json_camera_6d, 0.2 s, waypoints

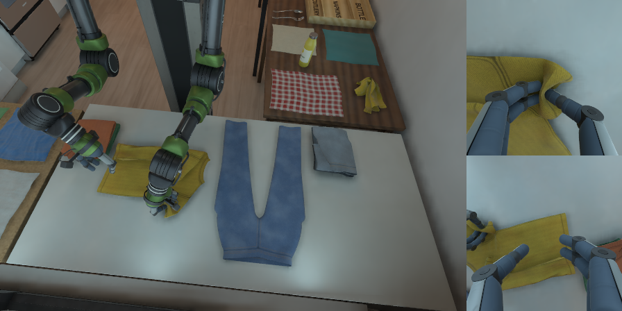R -432 39 751, -4 60 80, -96 -24 13, 48, tips 0 -33 146, 12 32 147, -12 32 147. L -244 180 831, -3 47 88, -61 69 -39, 5, tips 0 9 140, 12 -13 143, -12 -12 143. Base. Camera 838, 3 -48 -88
{"right": {"position": [-0.432, 0.039, 0.751], "rotation": [-0.271, 0.765, -0.584, -0.962, -0.243, 0.128], "gripper": 0.048, "thumb": [0.000, -0.033, 0.146], "index": [0.012, 0.032, 0.147], "middle": [-0.012, 0.032, 0.147]}, "left": {"position": [-0.244, 0.180, 0.831], "rotation": [0.792, 0.549, -0.266, -0.610, 0.691, -0.388], "gripper": 0.005, "thumb": [0.000, 0.009, 0.140], "index": [0.012, -0.013, 0.143], "middle": [-0.012, -0.012, 0.143]}, "base": [0.000, 0.000, 0.000]}

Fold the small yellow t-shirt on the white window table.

{"right": {"position": [-0.432, 0.039, 0.751], "rotation": [-0.271, 0.765, -0.584, -0.962, -0.243, 0.128], "gripper": 0.048, "thumb": [0.000, -0.033, 0.146], "index": [0.012, 0.032, 0.147], "middle": [-0.012, 0.032, 0.147]}, "left": {"position": [-0.241, 0.178, 0.832], "rotation": [0.792, 0.549, -0.266, -0.610, 0.691, -0.388], "gripper": 0.000, "thumb": [0.000, 0.004, 0.139], "index": [0.012, -0.008, 0.142], "middle": [-0.012, -0.007, 0.142]}, "base": [0.000, 0.000, 0.000]}
